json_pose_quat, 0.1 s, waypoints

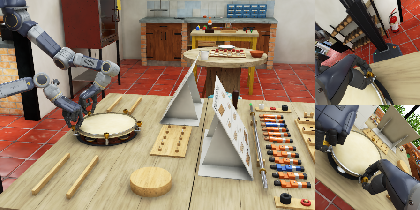R 478 -94 70, 0 1 -100, 99 16 0, 14, tips 15 31 124, 24 60 125, 6 60 125, -10 43 56, -22 42 51. L 477 84 69, 0 -1 -100, 93 37 0, 13, tips 16 -32 124, 24 -60 126, 6 -60 125, -10 -43 56, -22 -42 51. Base. Camera 1114 -1415 654, -18 93 -33, 98 19 -1
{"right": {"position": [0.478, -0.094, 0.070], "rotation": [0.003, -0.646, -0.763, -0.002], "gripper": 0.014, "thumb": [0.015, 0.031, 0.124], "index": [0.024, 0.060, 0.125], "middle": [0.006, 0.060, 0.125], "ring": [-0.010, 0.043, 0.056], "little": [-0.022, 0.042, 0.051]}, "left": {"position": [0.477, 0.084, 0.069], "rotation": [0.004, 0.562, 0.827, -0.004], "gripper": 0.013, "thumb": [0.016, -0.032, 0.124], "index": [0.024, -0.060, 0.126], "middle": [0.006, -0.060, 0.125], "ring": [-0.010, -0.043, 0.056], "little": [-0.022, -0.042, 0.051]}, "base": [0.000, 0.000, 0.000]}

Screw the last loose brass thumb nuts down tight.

{"right": {"position": [0.478, -0.096, 0.069], "rotation": [0.000, -0.807, -0.591, 0.002], "gripper": 0.000, "thumb": [0.018, 0.052, 0.118], "index": [0.022, 0.052, 0.122], "middle": [0.006, 0.051, 0.121], "ring": [-0.010, 0.044, 0.055], "little": [-0.021, 0.041, 0.051]}, "left": {"position": [0.478, 0.082, 0.069], "rotation": [0.000, 0.739, 0.673, -0.001], "gripper": 0.000, "thumb": [0.016, -0.053, 0.117], "index": [0.022, -0.049, 0.123], "middle": [0.006, -0.052, 0.121], "ring": [-0.011, -0.043, 0.055]}}
